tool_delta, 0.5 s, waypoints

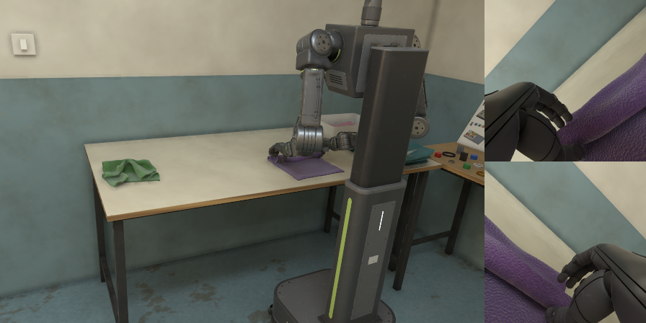R 392 625 1812, -21 88 43, -39 -48 79, 33, tips 13 16 104, 19 60 105, 4 63 106, -11 60 103, -24 61 92. L 200 627 1718, -21 88 43, 39 48 -79, 32, tips 12 -16 105, 18 -61 106, 3 -61 106, -11 -59 103, -23 -63 92. Base. Camera 658, 2 36 93, 100 -6 0

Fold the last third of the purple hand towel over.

R500498500509500500502t500499500i499503500m500501499r500504499l500504499 L500502500491501500504t500502500i500497499m501498499r501495499l500499500 B500500500
